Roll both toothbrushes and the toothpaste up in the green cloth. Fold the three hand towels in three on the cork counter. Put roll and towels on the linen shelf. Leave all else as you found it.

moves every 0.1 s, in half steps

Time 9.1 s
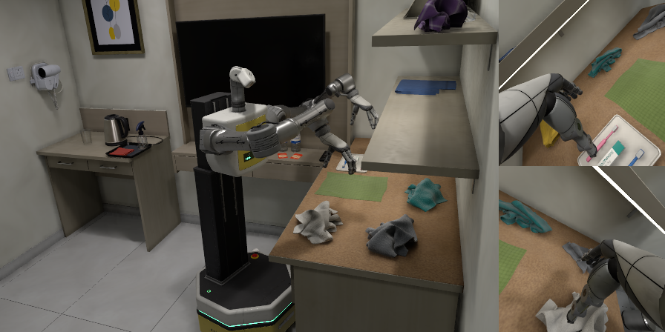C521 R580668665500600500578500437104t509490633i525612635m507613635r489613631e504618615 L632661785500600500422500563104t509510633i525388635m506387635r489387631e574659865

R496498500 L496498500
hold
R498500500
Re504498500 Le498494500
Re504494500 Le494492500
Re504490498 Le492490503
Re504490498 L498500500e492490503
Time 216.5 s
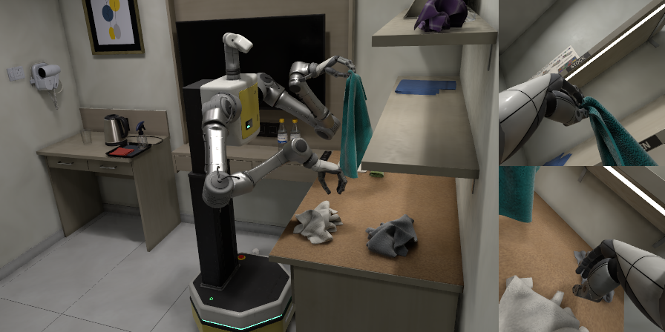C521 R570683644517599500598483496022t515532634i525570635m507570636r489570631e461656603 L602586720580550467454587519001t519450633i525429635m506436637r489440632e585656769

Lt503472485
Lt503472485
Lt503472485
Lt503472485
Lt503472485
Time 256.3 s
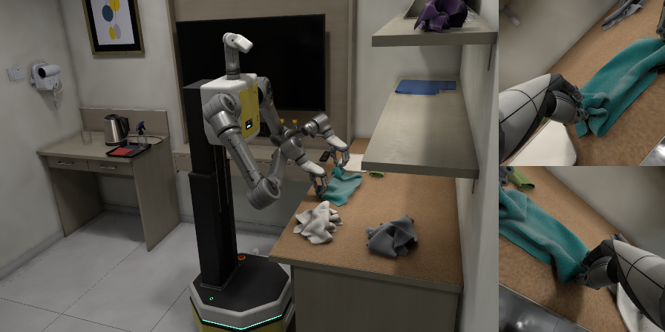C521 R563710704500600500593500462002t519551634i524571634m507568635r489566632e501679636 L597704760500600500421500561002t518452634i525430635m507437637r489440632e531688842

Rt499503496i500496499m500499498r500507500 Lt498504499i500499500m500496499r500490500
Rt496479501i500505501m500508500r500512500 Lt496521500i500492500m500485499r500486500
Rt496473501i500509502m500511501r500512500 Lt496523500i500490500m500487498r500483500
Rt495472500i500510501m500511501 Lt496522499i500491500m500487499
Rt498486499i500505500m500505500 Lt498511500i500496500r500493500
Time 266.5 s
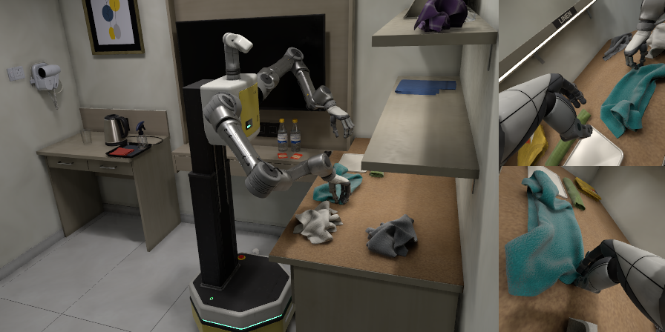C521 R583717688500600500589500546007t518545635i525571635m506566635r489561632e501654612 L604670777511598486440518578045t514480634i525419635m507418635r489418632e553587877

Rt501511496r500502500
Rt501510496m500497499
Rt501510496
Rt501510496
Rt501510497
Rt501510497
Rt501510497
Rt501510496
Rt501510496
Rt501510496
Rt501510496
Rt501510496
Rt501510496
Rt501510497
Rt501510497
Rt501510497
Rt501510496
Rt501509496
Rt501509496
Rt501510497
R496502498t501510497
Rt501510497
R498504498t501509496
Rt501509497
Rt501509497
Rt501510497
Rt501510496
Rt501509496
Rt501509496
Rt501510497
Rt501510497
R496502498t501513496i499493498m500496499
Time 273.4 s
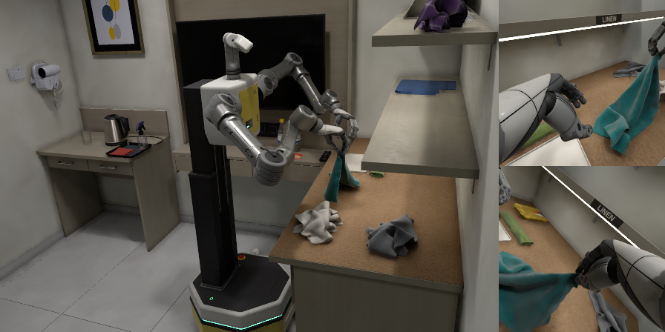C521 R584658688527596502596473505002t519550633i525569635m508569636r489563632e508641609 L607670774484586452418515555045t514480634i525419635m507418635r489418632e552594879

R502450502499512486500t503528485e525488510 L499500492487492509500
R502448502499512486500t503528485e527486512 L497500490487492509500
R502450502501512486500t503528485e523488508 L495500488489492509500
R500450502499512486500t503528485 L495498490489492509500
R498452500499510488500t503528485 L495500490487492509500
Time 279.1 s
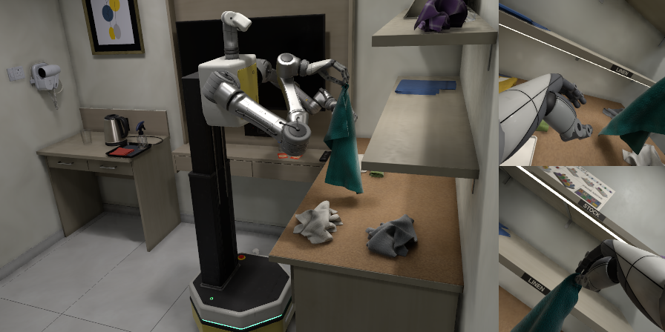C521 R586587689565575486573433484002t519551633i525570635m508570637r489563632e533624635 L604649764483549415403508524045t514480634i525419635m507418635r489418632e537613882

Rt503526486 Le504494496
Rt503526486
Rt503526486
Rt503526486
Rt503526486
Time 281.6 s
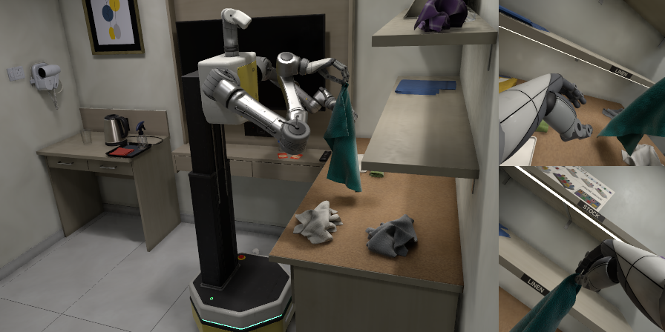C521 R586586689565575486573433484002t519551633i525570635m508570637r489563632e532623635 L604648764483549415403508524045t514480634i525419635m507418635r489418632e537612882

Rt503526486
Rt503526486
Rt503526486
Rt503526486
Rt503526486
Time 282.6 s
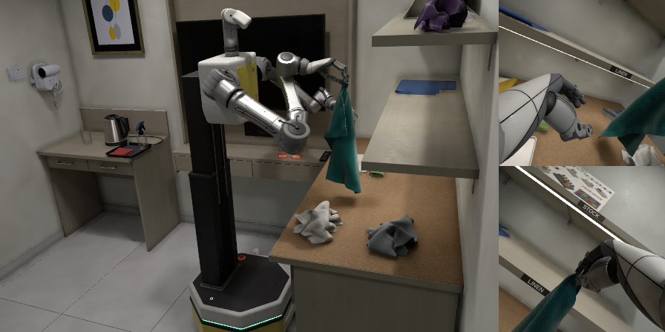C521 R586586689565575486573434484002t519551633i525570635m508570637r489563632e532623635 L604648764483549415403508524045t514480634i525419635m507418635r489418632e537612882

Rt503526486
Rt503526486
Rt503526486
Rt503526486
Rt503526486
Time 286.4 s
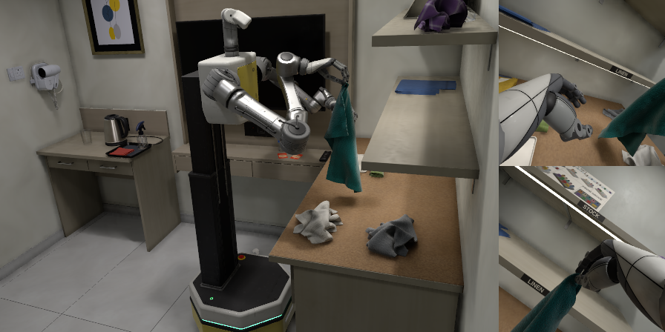C521 R586586689565575486573434484002t519551633i525570635m508570637r489563632e532623635 L604648764484549414403508523049t513482634i525417635m507416635r489416632e536612882

Rt503526486 L493512486500496500500t498510500i500490500m500491500r500490500
Rt503526486 L492520479500496500500t498511499i500489500m500490500r500490500
Rt503526486 L492528473500494500500m500492500r500492500e502548478
Rt503526486 L491534465500492500500t499504500i500496500
Rt503526486 L491540461500490500500
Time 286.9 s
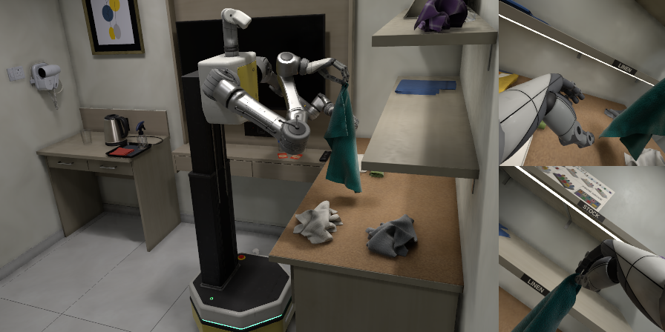C521 R586586689565575486573434484002t519551633i525570635m508570637r489563632e532623635 L603655757488549414402508518074t511494634i525404635m507404635r489403632e536623878

Rt503526486 L489544457500488500500
Rt503526486 L488546453502488500500
Rt503526486 L488548449502488500500
Rt503526486 L490548447500488500500
Rt503526486 L488548447500488500500
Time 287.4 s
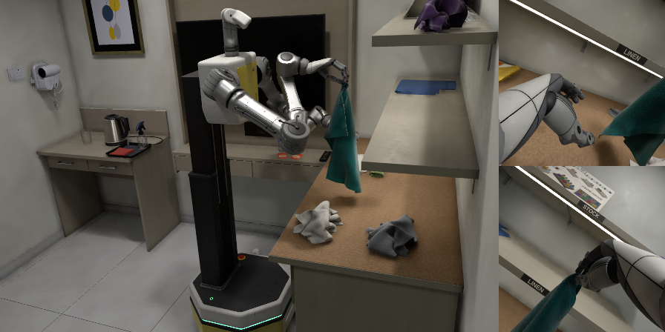C521 R586586689565575486573434484002t519551633i525570635m508570637r489563632e532623635 L601668744497549413401508508074t511494634i525404635m507404635r489403632e530645865

Rt503526486 L488544449500488502500e479568437
Rt503526486 L490540451502488502500
Rt503526486 L492536448502488500500
Rt503526486 L492534448500490500500
Rt503526486 L492532446500490502500
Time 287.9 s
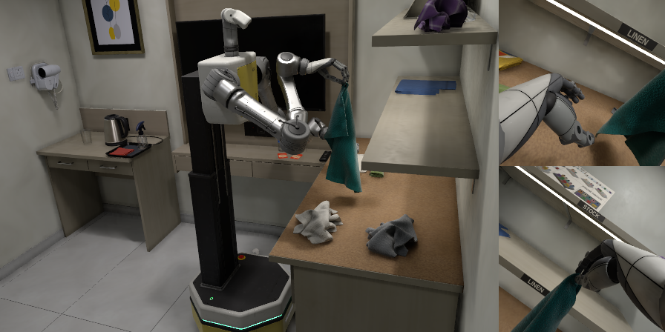C521 R586586689565575486573434484002t519551633i525570635m508570637r489563632e532623635 L600678731505549413400507498074t511494634i525404635m507404635r489403632e524661849

Rt503526486 L494532444500490502500
Rt503526486 L496532440500490502500e482544423
Rt503526486 L496532440500490502500e482540421
Rt503526486 L496528440500490502500e484534423
Rt503526486 L498526444500492502500e485528427
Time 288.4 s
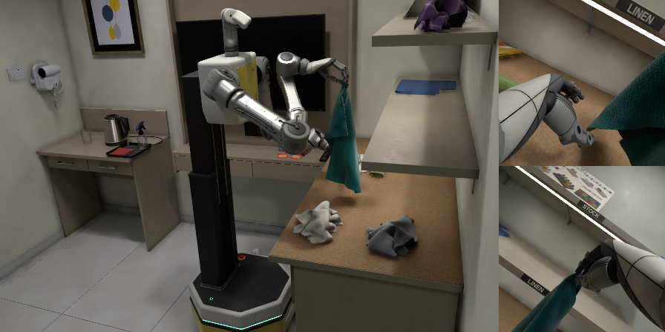C521 R586586689565575486573434484002t519551633i525570635m508570637r489563632e532623635 L600686718511549414401505490074t511494634i525404635m507404635r489403632e518672829

Rt503526486 L498524446e491522432
Rt503526486 L498522450500498500500e496516440
Rt503526486 L501520454
Rt503526486 L503520454
Rt503526486 L503520454
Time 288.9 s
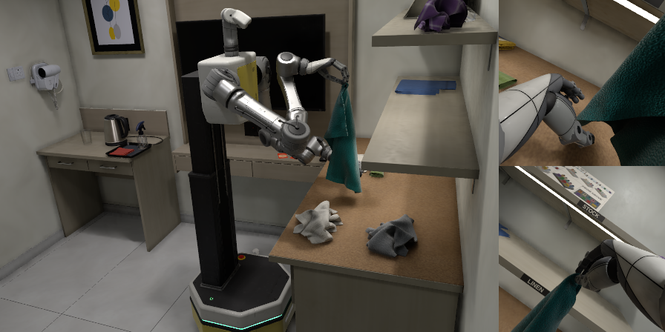C521 R586586689565575486573434484002t519551633i525570635m508570637r489563632e532623635 L600693703512549414401504488074t511494634i525404635m507404635r489403632e516676814

Rt503526486 L503516456
Rt503526486 L501512464
Rt503526486 L500508476
Rt503526486 L499504486
Rt503526486
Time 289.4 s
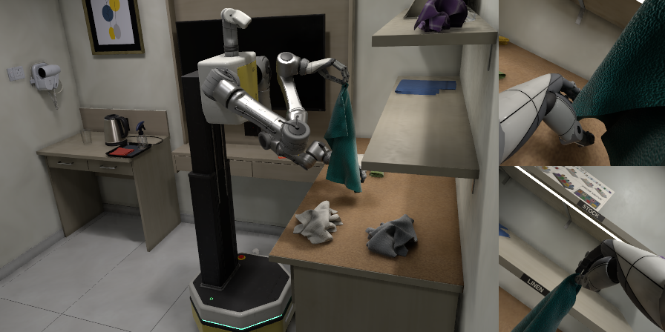C521 R586586689565575486573433484002t519551633i525570635m508570637r489563632e532623635 L601696696513549414401504488074t511494634i525404635m507404635r489403632e515678805

Rt503526486
Rt503526486
Rt503526486
Rt503526486
Rt503526486 Lt500498500i500502500m500502500r500501500
Rt503526486 Lt501495500i500505500m500505500r500504500
Rt503526486 Li500505500
Rt503526486 Lt501496500i500505500m500505500r500504500
Rt503526486 Lt501496500i500505500m500505500r500505500
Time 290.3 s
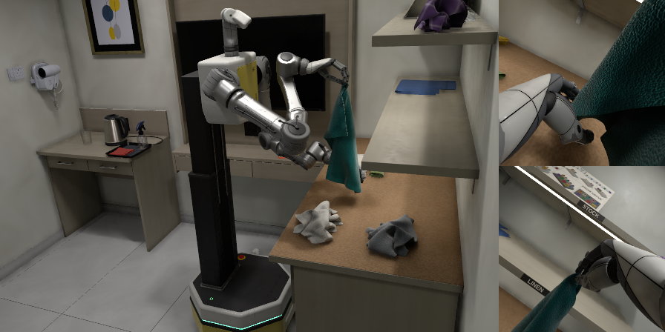C521 R586586689565575486573433484002t519551633i525570635m508570637r489563632e532623635 L601695696513549414401504488064t512489634i525410635m507409635r489407632e515678805

Rt503526486 Lt501496500i500505500m500505500r500505500
Rt503526486 Lt501496500i500505500m500505500r500505500
Rt503526486 Lt501496500i500505500m500505500r500505500
Rt503526486 Lt501496500i500505500m500504500r500505500
Rt503526486 Lt501496500i500505500m500504500r500505500
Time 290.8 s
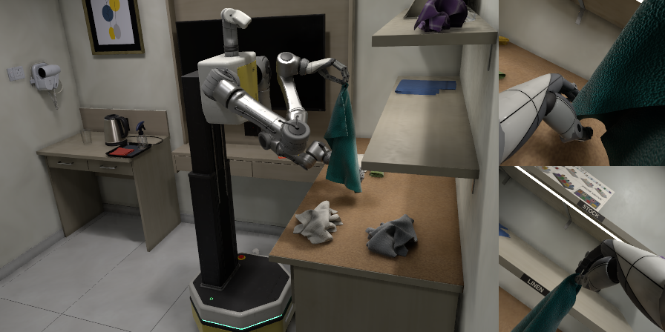C521 R586586689565575486573433484002t519551633i525570635m508570637r489563632e532623635 L601695696513549414401504488049t513483634i525418635m507417635r489416632e515678805

Rt503526486 Lt501496500i500505500m500504500r500505500
Rt503526486 Lt501496500i500505500m500504500r500506500
Rt503526486 Lt501496500i500505500m500504500r500506500
Rt503526486 Lt501496500i500505500m500504500r500506500
Rt503526486 Lt501496500i500505500m500504500r500506500
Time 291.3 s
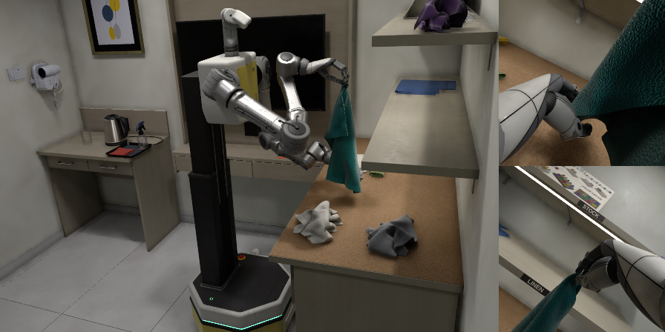C521 R586586689565575486573433484002t519551633i525570635m508570637r489563632e532623635 L601696696513549414401504488036t514477634i525426635m507424635r489425632e515678805

Rt503526486 Lt501497500i500505500m500504500r500506500
Rt503526486 Lt501497500i500505500m500504500r500506500
Rt503526486 Lt501496500i500505500m500504500r500506500
Rt503526486 Li500505500m500504500r500506500
Rt503526486 Lt501496500i500505500m500504500r500506500
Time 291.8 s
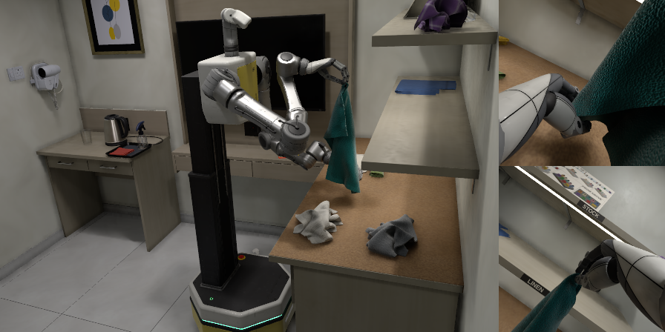C521 R586586689565575486573433484002t519551633i525570635m508570637r489563632e532623635 L601696696513549414401504488023t515471634i525434635m507430635r489435632e515678805

Rt503526486 Lt501496500i500505500m500504500r500506499
Rt503526486 Lt501496500i500505500m500504500r500506499
Rt503526486 Lt501496501i500505500m500504501r500506500
Rt503526486 Lt501496501i500506500m500504501
Rt503526486 Lt501495500i500506500m500505500r500505500
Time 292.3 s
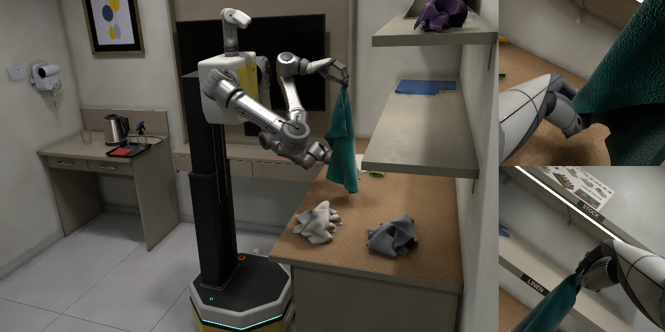C521 R586586689565575486573433484002t519551633i525570635m508570637r489563632e532623635 L601695696513549414401504488010t516465635i525442636m507436636r489444632e515678805

Rt503526486 Lt501494500i500506499m500506499r500505500
Rt503526486 Lt501494500i500505499m500506500
Rt503526486 Lt501494500m500505500
Rt503526486 Lt501492500m500505500
Rt503526486 Lt501495499
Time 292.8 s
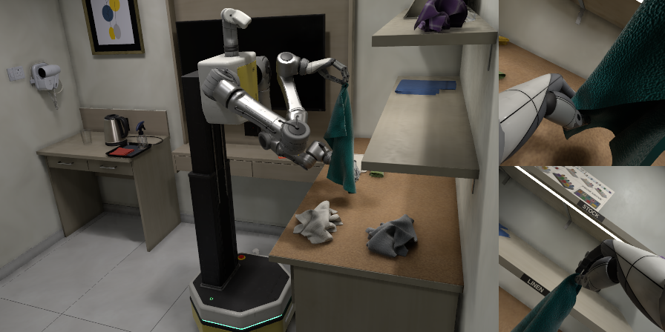C521 R586586689565575486573433484002t519551633i525570635m508570637r489563632e532623635 L601695696513549414401504488000t516461636i526446636m507444636r489449632e515678805

Rt503526486 Lt502482494i497510496m499505497
Rt503526486 Lt504470488i495516493m499509495
Rt503526486 Lt505461482i494520490m499511494
Rt503526486 Lt505461482
Rt503526486 Lt505462482
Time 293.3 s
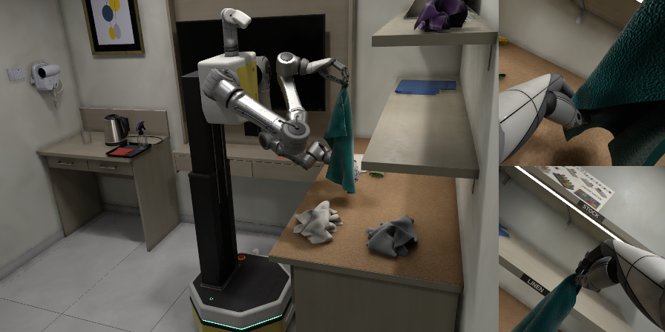C521 R586586689565575486573433484002t519551633i525570635m508570637r489563632e532623635 L601695696513549414401504488000t517460635i525445636m506446635r489449632e515678805

Rt503526486 Lt505463483i494521490
Rt503526486 Lt505463483
Rt503526486 Lt505463483
Rt503526486 Lt505463483
Rt503526486 Lt505463483
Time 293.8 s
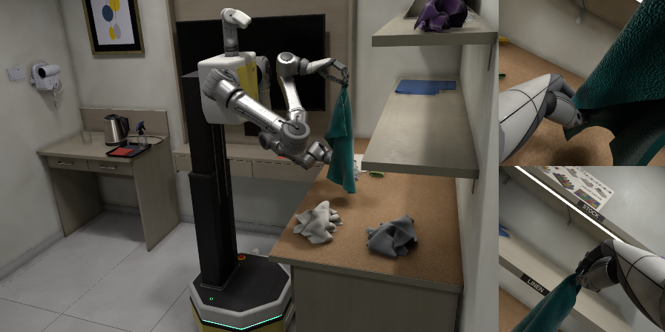C521 R586586689565575486573433484002t519551633i525570635m508570637r489563632e532623635 L601695696513549414401504488000t517459635i526445636m506446636r489449632e515678805

Rt503526486 Lt505463483
Rt503526486 Lt505463483
Rt503526486 Lt505463483
Rt503526486 Lt505463483
Rt503526486 Lt505463483
Rt503526486 Lt505463482
Rt503526486 Lt505463482
Rt503526486 Lt505463483
Rt503526486 Lt505463483
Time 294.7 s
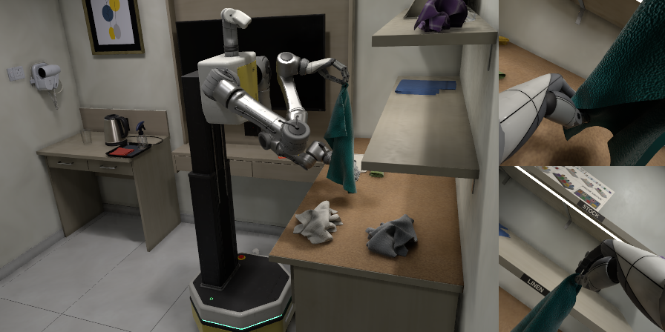C521 R586586689565575486573433484002t519551633i525570635m508570637r489563632e532623635 L601695696513549414401504488000t517459635i526445636m506445636r489449632e515678805

Rt503526486 Lt505463482
Rt503526486 Lt505463482
Rt503526486 Lt505463482
Rt503526486 Lt505463483
Rt503526486 Lt505463483
Rt503526486 Lt505463482
Rt503526486 Lt505463482
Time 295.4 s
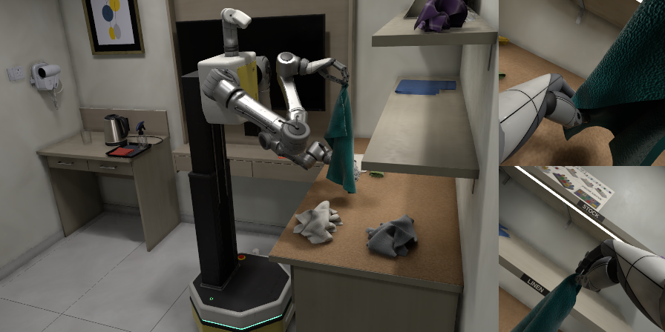C521 R586586689565575486573433484002t519551633i525570635m508570637r489563632e532623635 L601695696513549414401504488000t517459635i526445636m506445636r489449632e515678805

R498500500t503526486 L500498506502500500500t505463482
R498502498t503526486 L503496514t505463483
R498506496t503526486 L508494525504502500500t505463483e528494532
R496508494t503526486 L513492533506504500500t505463482e539488545
R497512492t503526486e484522497 L517490545508506499500t505464482e546484557
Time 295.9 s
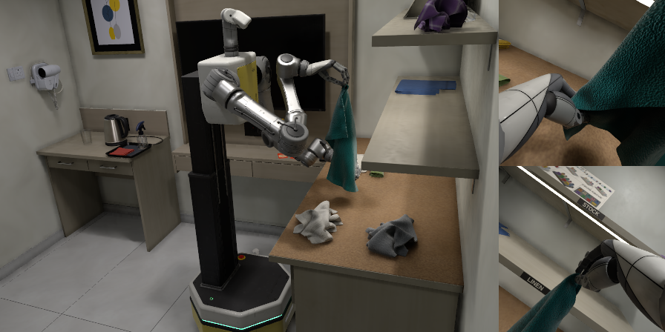C521 R586588688565575486573433484002t519551633i525570635m508570637r489563632e531625634 L603695702511552416401505490000t517459635i526445636m506445636r489449632e519677810

R497514490500500502500t503526486e482530501 L520486551508506499500t505463482e547478563
R497520488t503526486e478534504 L520486559508508497500t505463483e551472570
R495520488t503526486e476532502 L523484562510508497500t505464483
R495524486500500502500t503526486e472534500 L525484566512508499500t505464483
R495524484t503526486e470532500 L525480566512508499500t505464483
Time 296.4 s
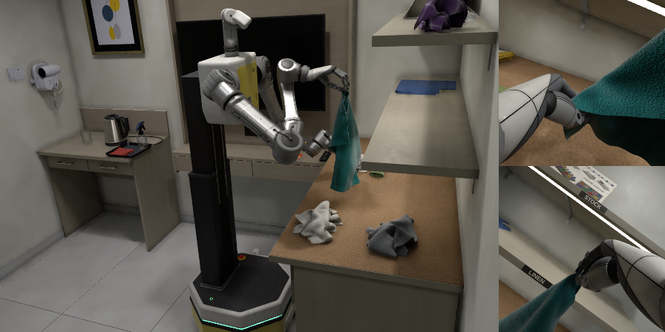C521 R586594684563576486574435484002t519551633i525570635m508570637r489563632e526633635 L609691717507560420400507497000t517459635i526445636m506445636r489449632e532669829

R495524482500502502500t503526486e470534500 L525478566512510497500t505463482
R495526482500502502500t503526486e468536502 L525480564512510497500t505463482
R495526482500500504500t503526486e468536504 L525480560514510497500t505463483
R495526482502500504500t503526486e468534502 L522478555514508497500t505464483
R493526484t503526486e468534506 L518478549512508497500t505464482
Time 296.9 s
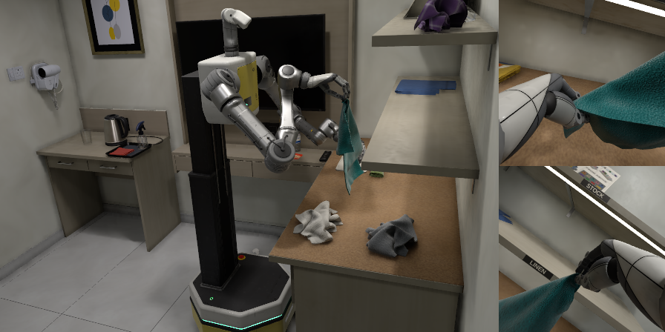C521 R585601680561578486576438483002t519551633i525570635m508570637r489563632e518641635 L616687733502568427401509506000t517459635i526445636m506445636r489449632e544655846

R491526485500500504500t503526486e469536512 L515476543512508495500t505463482
R489528485500500506500t503526486e470542524 L515472539512508495500t505463483
R489528485502500506500t503526486e470548534 L515470537512508497500t505464483
R487530483502502506500t503526486e469554546 L515468537512510497500t505464483
R485532483501502508500t503527486e470554558 L517464535514510495500t505464482
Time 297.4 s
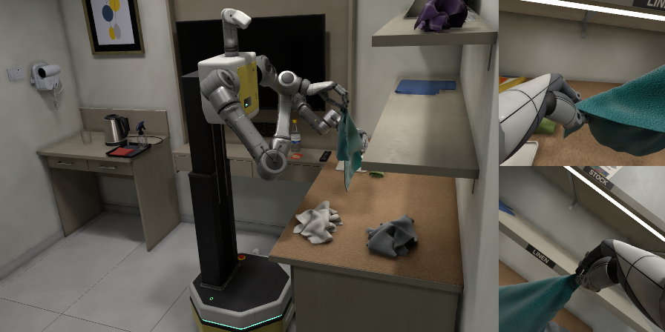C521 R583609676557581487579442482002t519551633i525569635m508570637r489563632e510652642 L620680744499575434402512514000t517459635i526445636m506445636r489449632e552640857

R483534483501500510500t503527486e473552566 L517462535514510495500t505464482
R483534483503500512500t503527486e475548570 L515458533514508495500t505464483
R481534483503502512500t503527486m498486494e477542570 L512456529514508495500t505463483
R481534483503502512500t503527485e477534566 L512456525514510495500t505463483
R481536483501500512500t503527485e476530556 L510456521514510495500t505463483
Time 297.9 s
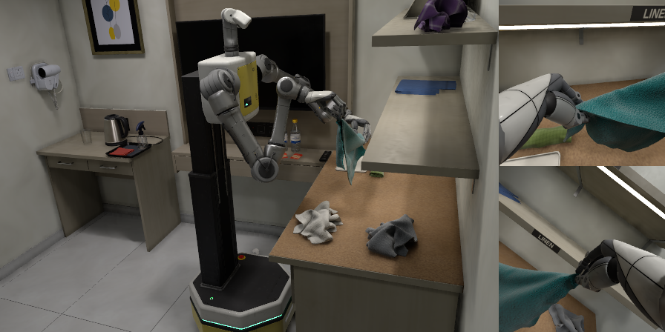C521 R579617673549586489584450481002t519551633i525569635m506570637r489563632e503664660 L624672751498582443403514522000t517459635i526445636m506446636r489449632e560622864

R481534481501500512500t503527485e478524548 L509454517514510495500t505464483
R481534481503502510500t503527485e479520538 L505456510512508493500t505464482
R483532483503502510500t503527485e480516526 L502458504512508493500t505464482
R483534483503500512500t503527485e479514516 L500456498512510493500t505464483
R481536481501500512500t503527485 L500452494513510491500t505464483
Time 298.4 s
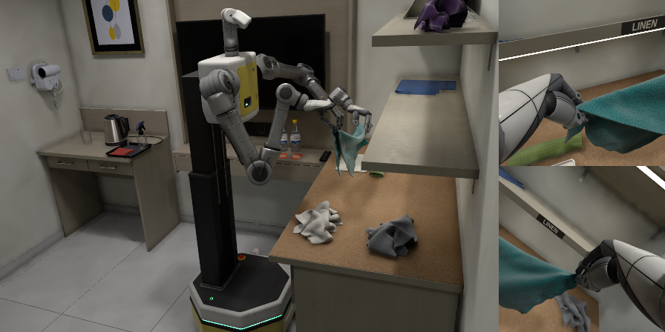C521 R574628668539592491589460480002t519551633i525569635m506569636r489563632e497669669 L626660754499588453407517533000t517459635i526445636m506446636r489449632e566607866

R479540482503502512500t503527485 L497450490513510491500t505464483
R478540480503504512500t503527485e466510478 L495448488513510489500t505464483
R478540480503504512500t503527485e463506461 L495448488511510489500t505464483
R479538482503504512500t503527485e462502449 L495450488511510489500t505464483
R481534483503502510500t503527486e466498452 L495456488511510489500t505464483
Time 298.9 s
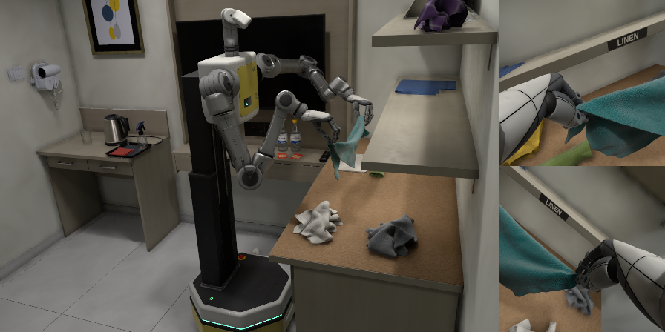C521 R569639664529595492592470477002t519551633i525569635m506569636r489563632e488671662 L626648752504593462412521542000t517459635i526445636m506446636r489449632e571597865

R483528485503502508500t503527486e472500470 L495460490509510491500t505464483
R487520491502502506500t503527486 L496472494506506494500t505464483
R490512495t503528486 L496480494502504496500t505464483
R494504498500500502500t503528486 Lt505464483
Rt503528485 L498494498t505464483
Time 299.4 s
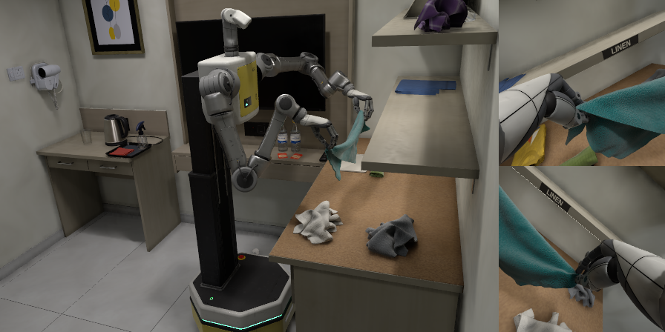C521 R567643662526596493593473476002t519551633i525569635m506569636r489563632e483672659 L626643751507594465415524547000t517459635i526445636m506446636r489449632e572592864

Rt503527485 Lt505464483
Rt503527485 Lt505464483
Rt503527485 Lt505464483
Rt503527485 Lt505464483
Rt503527485 Lt505464483
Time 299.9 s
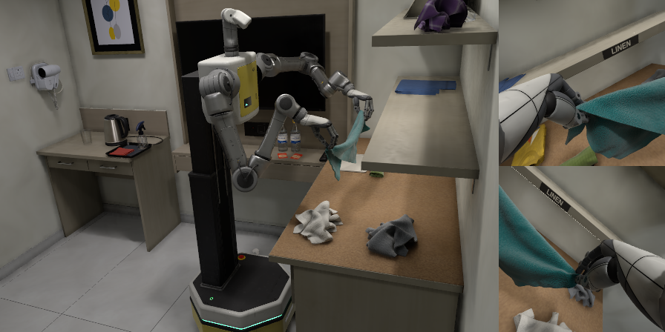C521 R567643662525596493593474476002t519551633i525569635m506569636r489563632e483672659 L626643751507594465415523547000t517459635i526445636m506446636r489449632e572592864

Rt503528485 Lt505464483
Rt503528486 Lt505464483
Rt503528486 Lt505464483
Rt503528485 Lt505464483
Rt503527485 Lt505464483
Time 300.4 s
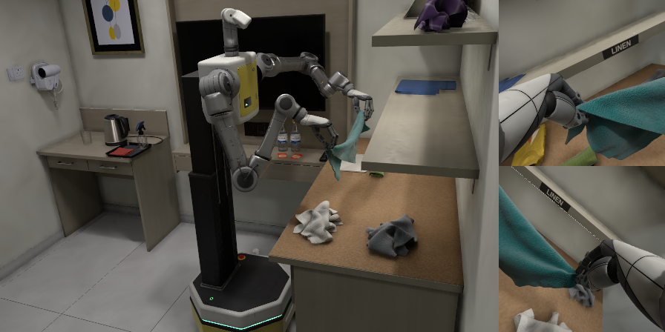C521 R567643662525596493593474476002t519551633i525569635m506569636r489563632e483672659 L626643751507594465415523547000t517459635i526445636m506446636r489449632e572592864

Rt503527485 Lt505464483
R496500498t503527485 L496500500t505464483
R494506500500500502500t503527485 L494504502502500500500t505464483
R492512505500500504500t503527485 L490512505t505464483
R489522509502500506500t503528485 L485520509504500500500t505464483
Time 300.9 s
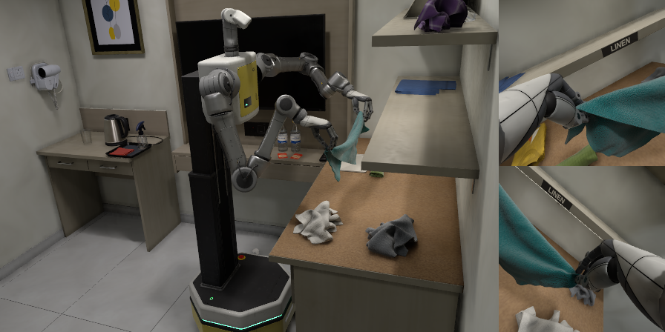C521 R567644663524597493594475476002t519550633i525569635m506569636r489563632e482672659 L625644752507594466415523547000t517459635i526445636m506446636r489449632e572593865

R485530513503500508500t503528486 L483530513504502502500t505464483
R483538517503498510500t503528486 L479538518504502504500t505464483
R483542517503498510500t503528485 L479542520504502502500t505464483
R481548517503498510500t503528485 L477548520504500502500t505464483
R481550515503498510500t503528485 L479550518504500502500t505464483
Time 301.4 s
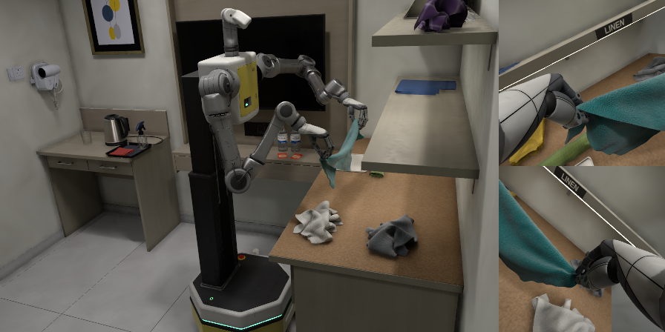C521 R563654667516599496596483476002t519551633i525569635m506569636r489563632e475674663 L621655756505595469415520548000t517459635i526445636m506446636r489449632e568597867

R483552515503498510500t503528485 L479550516506500502500t505464483
R487550513503498510500t503528485 L483548513506502502500t505464483
R491548509503498508500t503528485 L487546509t505464483e496520498
R492546505t503528485 L492544505504500500500t505464483
R498544500500496502500t503528485 L496540500t505464483
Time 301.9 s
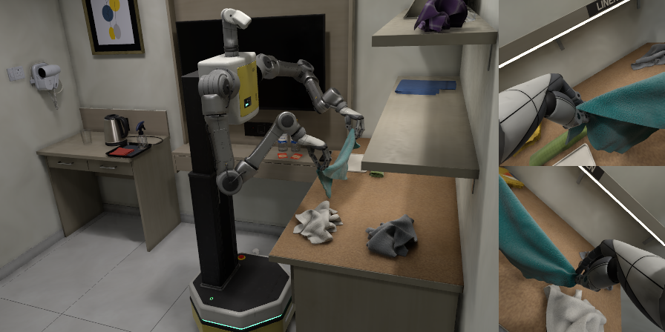C521 R560669670509600498597491478002t519550633i525569635m506569636r489563632e467676666 L617669760504596474415517550000t517459635i526445636m506446636r489449632e566603867

R500542498500494502500t503528485 L500536498504500498500t505464483
R504542496502494502500t503528485 L502536496t505464483
R506540494502494502500t503528485 L504536496504500498500t505464483
R508536493500494500500t503528485 L508532495t505464483
R508532493500492500500t503528485 L510528493502500498500t505464483
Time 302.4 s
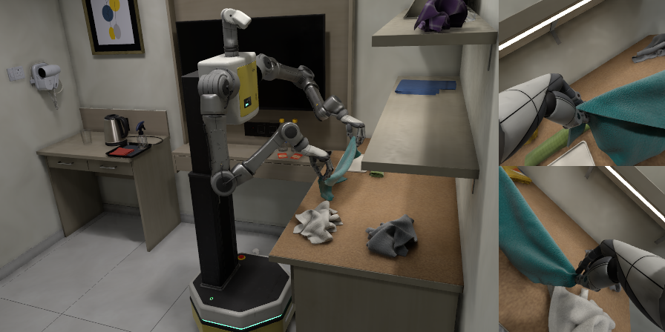C521 R562678669507600499598493483002t519550633i525569635m506568636r489563632e461677665 L619677759505597476415517550000t517459635i526445636m506446636r489449632e566611865

R512526493500492500500t503528485 L511524491t505464483
R515522491500492500500t503528485 L513518491t505464483
R521516486500490498500t503528485 L519514489500500498500t505464483
R525516484500490500500t503528485 L525514486t505464483
R531514482500490500500t503528485 L529514484498500498500t505464483
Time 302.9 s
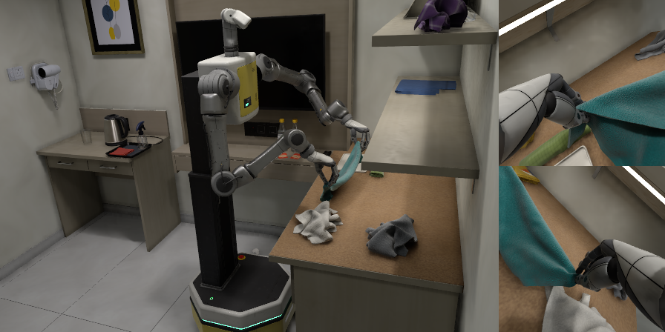C521 R568685667507600499599493492002t519550633i525569635m506568636r489563632e461675660 L625683756506597476415518550000t517459635i526445636m506446636r489449632e568616861

R533512482500488500500t503528485 L529512482498500498500t505464483
R533512480500488498500t503528485 L529512482t505464483
R533512480500488498500t503528485 L529512482500498496500t505464483e516516473
R531514480500488498500t503528485 L527512482t505464483
R531514482500488500500t503528485 L525514480498500496500t505464483
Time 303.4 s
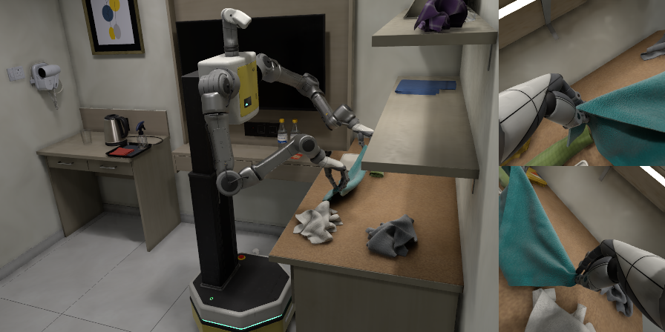C521 R577689662507600500600493503002t519551633i525569635m506568636r489563632e467673653 L633687752508596475415520549000t517459635i526445636m506446636r489449632e571620855

R531518482500488500500t503528485 L525516480t505464483
R533518482502488498500t503528485 L526518478t505464483
R533522482502486498500t503528485 L526520476498498496500t505464483
R535522481500484498500t503528485 L524524472t505464483
R535524479500484500500t503528485 L524524472t505464483
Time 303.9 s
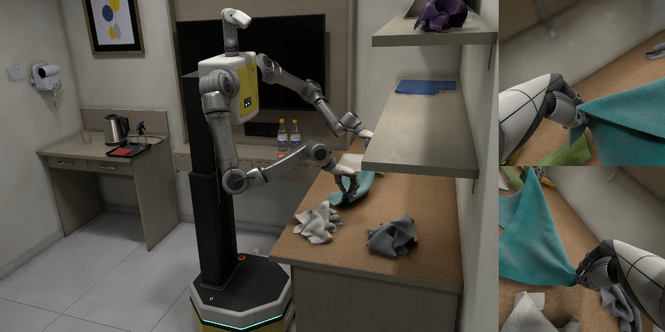C521 R586694657507600501599493515001t519551633i524569635m506568636r489563632e473669647 L640693745510596473416522549000t517459635i526445636m506446636r489449632e573627847

R535522481500484500500t503528485 L524522470498500496500t505464483
R533522482500486500500t503528485 L522522472t505464483
R529520484500486498500t503528485 L520520474500500496500t505464483
R525518486500488498500t503528485 L516516477500500496500t505464483
R519514489500490498500t503527485 L513514481t505464483
